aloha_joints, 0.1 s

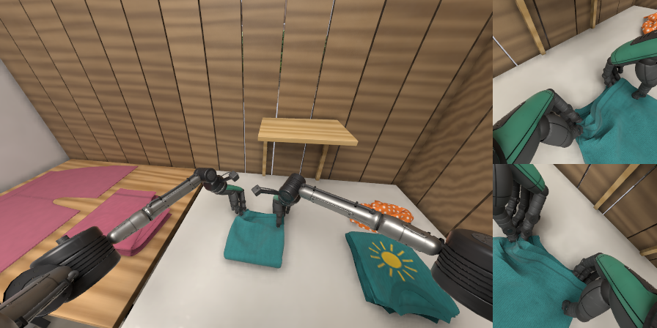R joints 72 23 -82 78 50 -68 54, 566 -34 822, -22 -1 -98, 97 10 -22, 42, tips 16 18 124, 21 77 126, 4 74 126, -13 75 122, -27 77 109. L joints 54 31 -50 71 72 -64 14, 577 106 831, -34 -34 -88, -91 34 22, 0, tips 15 -39 124, 22 -51 126, 5 -47 123, -13 -47 122, -28 -49 109. Torso joints 267. Base. Camera 135 14 1342, 83 13 -54, 15 -99 -1
[0.948, 0.534, -0.868, 1.239, 1.252, -1.116, 0.236, 0.00, 0.015, -0.039, 0.124, 0.022, -0.051, 0.126, 0.005, -0.047, 0.123, -0.013, -0.047, 0.122, -0.028, -0.049, 0.109, 1.264, 0.398, -1.436, 1.361, 0.874, -1.187, 0.947, 0.44, 0.016, 0.018, 0.124, 0.021, 0.077, 0.126, 0.004, 0.074, 0.126, -0.013, 0.075, 0.122, -0.027, 0.077, 0.109, 0.267, 0.000, 0.000, 0.000]

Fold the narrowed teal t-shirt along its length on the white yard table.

[0.949, 0.533, -0.868, 1.237, 1.252, -1.116, 0.235, 0.00, 0.020, -0.076, 0.103, 0.018, -0.026, 0.114, 0.005, -0.041, 0.120, -0.012, -0.047, 0.122, -0.028, -0.049, 0.109, 1.263, 0.385, -1.432, 1.333, 0.912, -1.209, 0.920, 0.34, 0.015, 0.022, 0.124, 0.021, 0.071, 0.126, 0.004, 0.068, 0.126, -0.013, 0.070, 0.122, -0.027, 0.072, 0.109, 0.267, 0.000, 0.000, 0.000]
